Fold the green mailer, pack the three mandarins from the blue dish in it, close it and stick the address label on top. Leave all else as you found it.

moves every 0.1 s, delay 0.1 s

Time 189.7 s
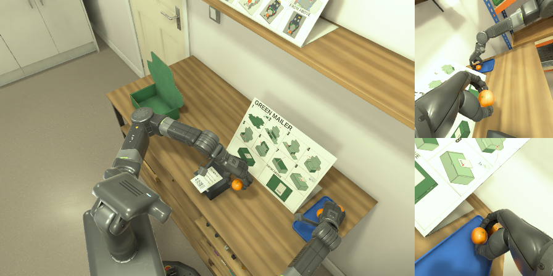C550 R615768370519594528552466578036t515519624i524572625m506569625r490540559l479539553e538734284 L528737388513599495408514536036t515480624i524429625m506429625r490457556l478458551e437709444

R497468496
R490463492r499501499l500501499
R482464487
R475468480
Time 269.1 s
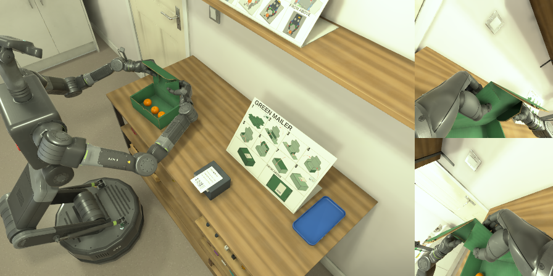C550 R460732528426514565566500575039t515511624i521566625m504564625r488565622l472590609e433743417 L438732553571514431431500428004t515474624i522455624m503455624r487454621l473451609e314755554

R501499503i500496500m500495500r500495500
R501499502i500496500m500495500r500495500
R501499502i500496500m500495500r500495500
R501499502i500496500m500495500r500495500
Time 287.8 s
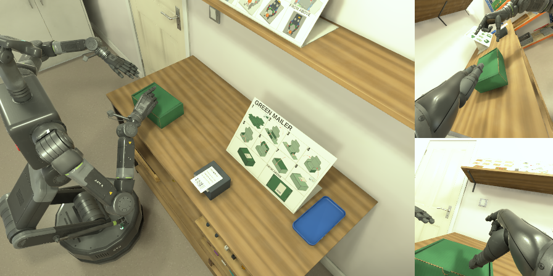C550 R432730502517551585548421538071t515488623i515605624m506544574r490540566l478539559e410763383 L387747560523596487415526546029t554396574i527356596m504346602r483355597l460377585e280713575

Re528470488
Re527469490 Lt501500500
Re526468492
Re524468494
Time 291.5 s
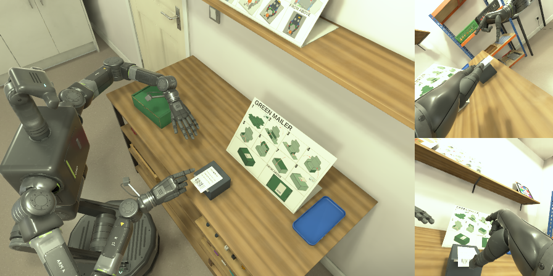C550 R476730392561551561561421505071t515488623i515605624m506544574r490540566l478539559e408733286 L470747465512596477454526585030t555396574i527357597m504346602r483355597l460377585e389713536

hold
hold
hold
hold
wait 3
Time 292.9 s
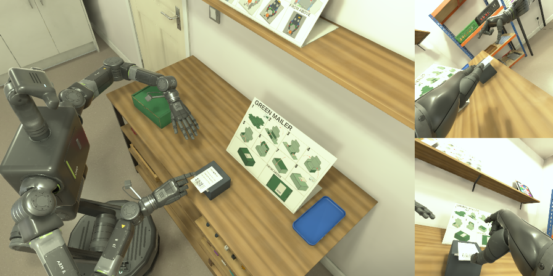C550 R477736391561551561561421505054t515500624i515596626m506544574r490540566l478539559e406735286 L470747465512596477454526585030t555396574i527357597m504346602r483355597l460377585e389713536

R508545502t500513500i500491499e491524511
R512538505t500507500i500489500e497521514
R514526508t500505500i500489500
R516516511t500503500i500494500
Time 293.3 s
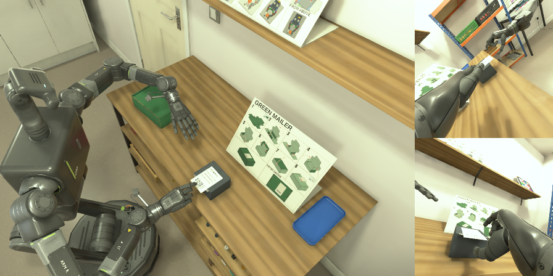C550 R481753393561551561561421504035t515513624i515583625m506544574r490540566l478539559e403744291 L470747464512596477454526585030t555396574i527357597m504346602r483355597l460377585e389713536

R515506511t500502500
R514501510t501511499i501490499m500500498r500501498l501500499
R511499508t500499500i500499500m500499500r500500499l501500500
R508499505t500508499i500491499m500500499r500500499l501500499
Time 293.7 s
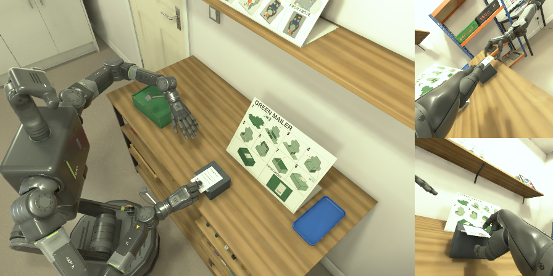C550 R487756397561551561561421504024t515519624i516574625m506544573r490540565l479539559e406749297 L470747465512596477454526585030t555396574i527357597m504346602r483355597l460377585e389713536

R504498503t499496501i499504501m500500501r500500501l500500501
hold
R499499499
Rt500498500i500502500
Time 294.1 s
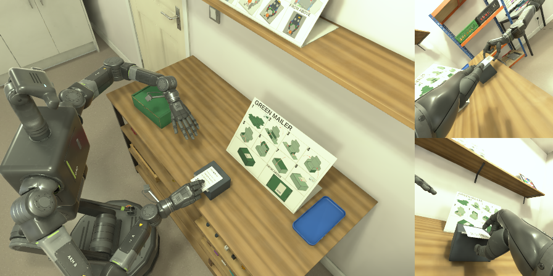C550 R489756399561551561561421504028t515517625i515576626m506543574r490540566l479539560e408749299 L470747465512596477454526585030t555396574i527357597m504346602r483355597l460377585e389713536

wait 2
Rt501504500i500496500
Rt501506500i500494500
Ri500494500
Rt500505500i500494500
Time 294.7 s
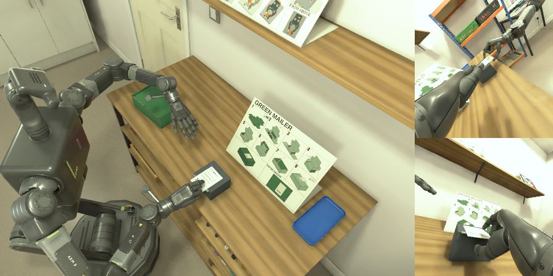C550 R489756398561551561561421504025t515519625i515574626m506543574r490540566l479539560e408749299 L470747465512596477454526585030t555396574i527357597m504346602r483355597l460377585e389713536

Rt500505500i500494500
Ri500494500
Rt500505500i500494500
Rt500505500i500494500
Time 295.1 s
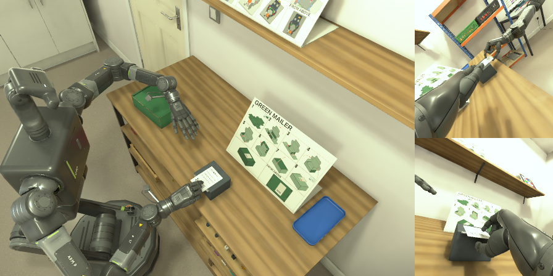C550 R489756398561551561561421504016t515525625i515567626m506543574r490540566l479539560e408749299 L470747465512596477454526585030t555396574i527357597m504346602r483355597l460377585e389713536

Rt499505500i500493500
Rt500505500i501493500
Rt500505500i501493500
Rt500505500i501493500
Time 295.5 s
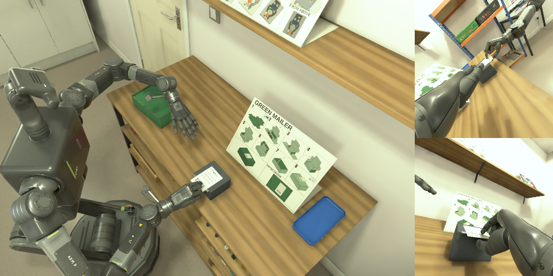C550 R489756398561551561561421504006t515530625i516560626m506543574r490540566l479539560e408749299 L470747465512596477454526585030t555396574i527357597m504346602r483355597l460377585e389713536

Rt500505500i501493500
Rt500506500i500498499
Rt500506500
Rt500507499
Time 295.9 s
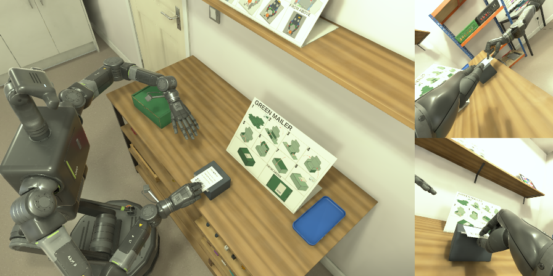C550 R489756398561551561561421504000t515535625i517554626m506543574r490540566l479539560e408749299 L470747465512596477454526585030t555396574i527357597m504346602r483355597l460377585e389713536

R500500500t500507497i501491497r500500499l500500499
Rt501511496i503485495m500500497r500500497l500500497
Rt501515494i503481493l501500497
R499501500500500501500m500500497r500500497
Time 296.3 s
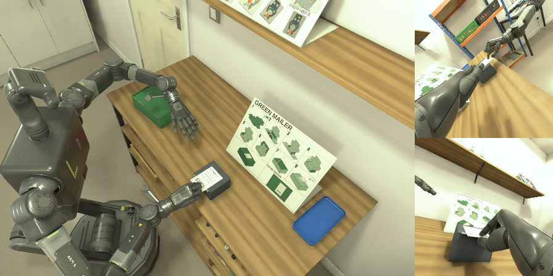C550 R489756398561550561561421504000t515537625i517552626m506543574r490540565l478539559e408749299 L470747465512596477454526585030t555396574i527357597m504346602r483355597l460377585e389713536

Rm500500497r500500497l501501498
R499502500500500501500m500500497l501500498
Rt501513495m500500497r500500497l500500498
R498501499t502513495i495485493m500500497r500500497l500500498
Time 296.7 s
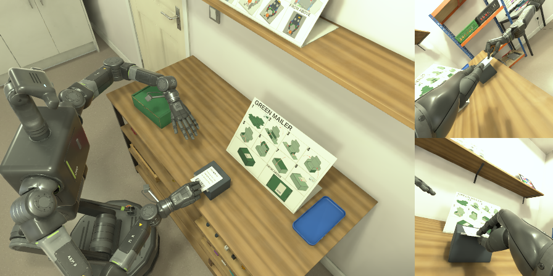C550 R489755398562550561561421503000t516539624i525549625m506544569r490540562l479540556e408749299 L470747465512596477454526585030t555396574i527357597m504346602r483355597l460377585e389713536

R497499498m500500497l500500498
R494495497t503513496m500500497r500501497l500501498
R492490493t506513495i499486494m500500497l500501498
R489483490e500485487
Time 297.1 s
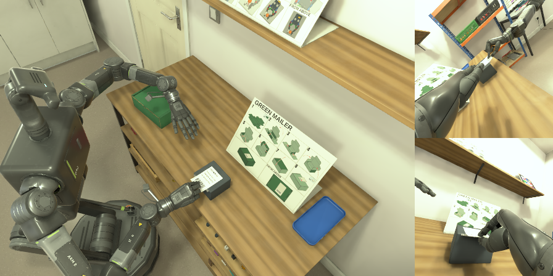C550 R489754399561550561561421504000t513539624i519548625m506544565r490541558l479540553e408748298 L470747465512596476454526585030t555396574i527357597m504346602r483355597l460377585e389713536

R487475490t507514495i500490496m500501498r500501499l500501499e502481485
R489470492t506510497i497495498l500501499e504480486
R489468493t504506498i496498499r499501499e503481487
R490469494500501500500m500500501r499501500e504483490
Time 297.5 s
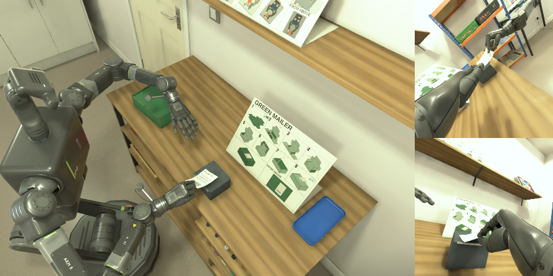C550 R484744395561551561562421504000t514538624i519547624m506545563r490542557l478542551e408740292 L470747464512596477454526585030t555396574i527357597m504346602r483355597l460377585e389713536

R491470496500503500500t506507498i500498499m500500502l501499501e506487495
R493474501500506500500r500500501e510494504
R495478506500510499500e516502514
R498484512500513499500t506509498e521511526
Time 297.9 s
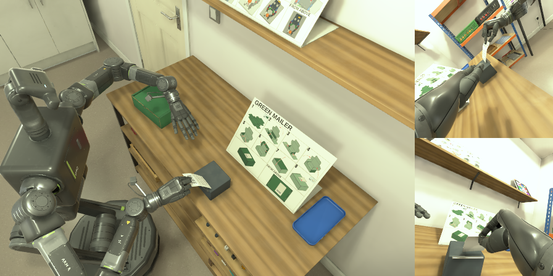C550 R481734394564551558562421501000t513538624i517547624m506545564r490542557l479541552e411737291 L470747464512596477454526585030t555396574i527357597m504346602r483355597l460377585e389713536

R500487517500516500500t506508498e525518539
R502488520500518500500e527521550
R502489521500520500500e527521557
R502490520500520500500e524518560
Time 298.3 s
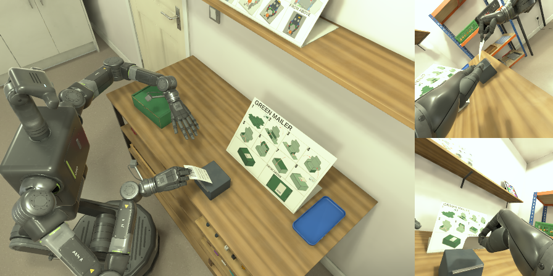C550 R481728399575550543560421488000t513538624i517547624m506545565r490542557l479541552e420743305 L470747465512596477454526585030t555396574i527357597m504346602r483355597l460377585e389713536

R502490520500520500500t507510497i501497499r500501500e520514561
R501493517500517500500t506509497i500498499m500500499r500501499l500501500e515509553
R500498512500512500500t506508498r500501500
R500501505500507500500
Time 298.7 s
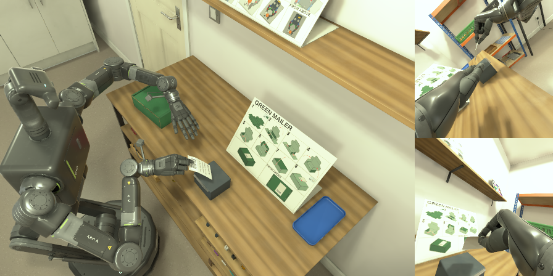C550 R483725407583551522555421473000t513538624i518547624m506545565r490542557l479541552e428749329 L470747465512596477454526585030t555396574i527357597m504346602r483355597l460377585e389713536

Rm500500501
R499499499l500499501
Rr500499500
hold
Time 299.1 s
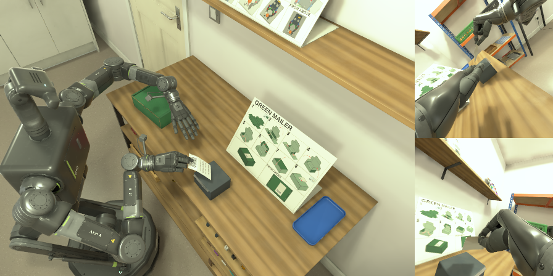C550 R483726408584551517554421469000t513538624i517547624m506545565r490543558l478541552e429750334 L470747465512596477454526585030t555396574i527357597m504346602r483355597l460377585e389713536

hold
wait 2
R499498499
hold
hold
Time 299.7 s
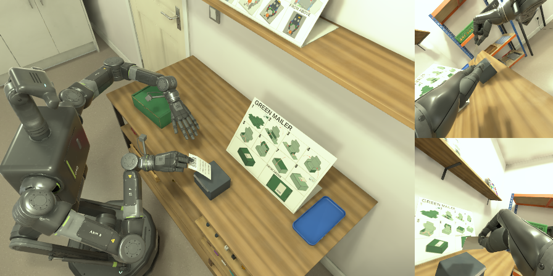C550 R483725408584551517554421469000t513538624i517547624m506545565r490542558l478541553e429750334 L470747465512596477454526585030t555396574i527357597m504346602r483355597l460377585e389713536

hold
B500501503
B500504511
B499508523
B499513535
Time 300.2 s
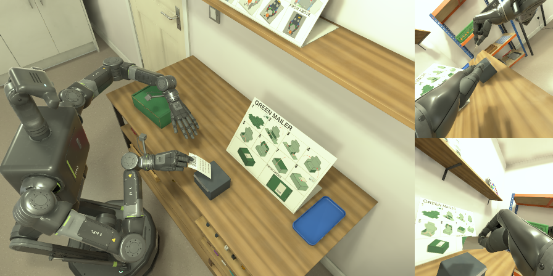C550 R483725410584551518554421470000t513538624i517547624m506545565r490542558l478541553e430750335 L469747466512597477453526584030t555396574i527357597m504346602r483355597l460377585e388713537

B499517546
B498521556
B497523564
B497526571
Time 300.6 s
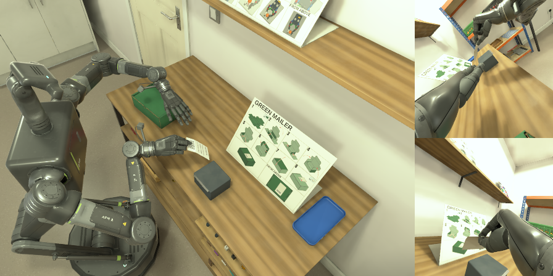C550 R480725434581551529557421477000t513538624i517547624m506545565r490542558l478541553e437750352 L460747487515597479443526578030t555396574i527357597m504346602r483355597l460377585e369713547

B497527576
B497528579
B497528579
B497529579
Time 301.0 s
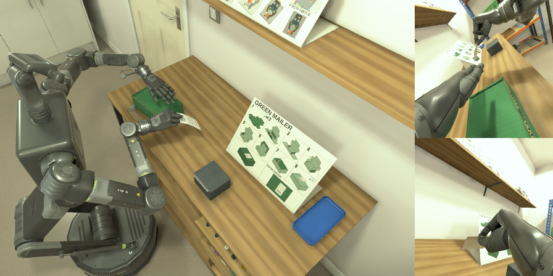C550 R466725476572551548561421492000t513538624i517547624m506545565r490542558l478541553e445750390 L433747523520596483425526561030t555396574i527357597m504346602r483355597l460377585e326713559

B497527575
B497525568
B497522562
B498519554
